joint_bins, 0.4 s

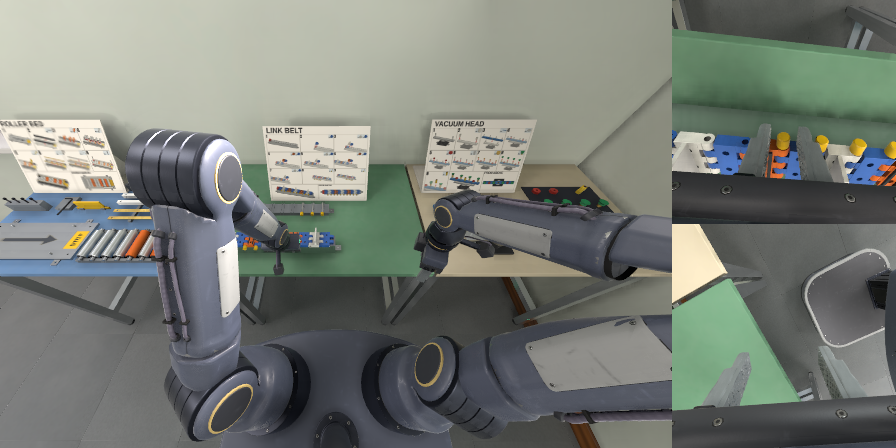R joints 25 5 30 127 -28 54 -46, 321 -233 191, 0 0 -100, -93 37 0, 67. L joints -33 43 -33 123 -15 3 23, 447 166 63, 33 1 -94, -2 100 0, 26. Torso joints 584. Base. Head 0 53. Camera 47 -1 740, 60 0 -80, 0 -100 0

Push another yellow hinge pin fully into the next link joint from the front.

128 128 128 128 128 128 128 154 110 102 120 123 128 161 127 60 128 128 128 128 128 128
